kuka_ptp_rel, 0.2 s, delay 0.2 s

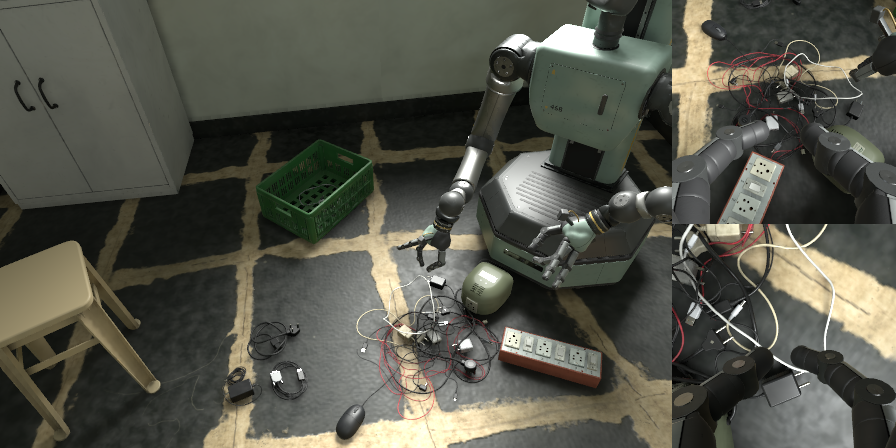R joints -4 13 -18 107 10 -78 105, 508 -220 158, 39 -9 -91, -9 -99 6, 12, tips 0 -17 144, 23 101 131, 0 12 145, -23 102 130. L joints 20 44 -17 134 -72 -28 171, 486 103 412, 50 -58 -64, -77 -64 -1, 22, tips 0 21 145, 23 -103 129, 0 -18 146, -23 -103 129. Torso joints 173. Camera 1421 383 1405, -48 -54 -69, -68 73 -9

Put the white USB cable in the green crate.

R: PTP_REL {A1 2.40, A2 -4.03, A3 3.72, A4 -4.61, A5 -6.71, A6 0.89, A7 -5.98}
R: GRIP(16.2)
R: SET_index({index_x 0.0, index_y 0.9, index_z -0.1})
L: GRIP(21.5)
